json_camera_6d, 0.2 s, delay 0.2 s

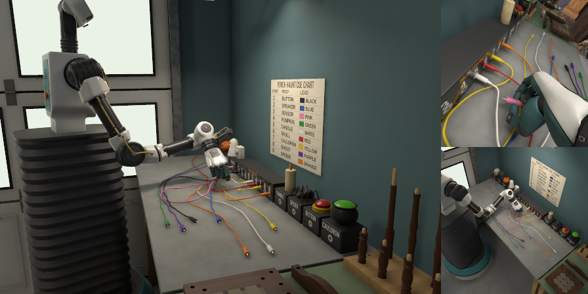R 23 136 1341, 25 93 26, 28 19 -94, 1, tips 18 35 106, 18 57 108, 7 44 64, -10 41 57, -21 41 52. Base. Camera 419, -2 -98 -19
{"arm": {"position": [0.023, 0.136, 1.341], "rotation": [0.926, -0.308, 0.219, 0.285, 0.187, -0.940], "gripper": 0.001, "thumb": [0.018, 0.035, 0.106], "index": [0.018, 0.057, 0.108], "middle": [0.007, 0.044, 0.064], "ring": [-0.010, 0.041, 0.057], "little": [-0.021, 0.041, 0.052]}, "base": [0.000, 0.000, 0.000]}

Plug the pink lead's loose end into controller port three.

{"arm": {"position": [0.032, 0.125, 1.390], "rotation": [0.933, -0.300, 0.197, 0.290, 0.305, -0.907], "gripper": 0.000, "thumb": [0.019, 0.039, 0.104], "index": [0.019, 0.052, 0.106], "middle": [0.007, 0.045, 0.063], "ring": [-0.011, 0.042, 0.056], "little": [-0.021, 0.042, 0.051]}, "base": [0.000, 0.000, 0.000]}
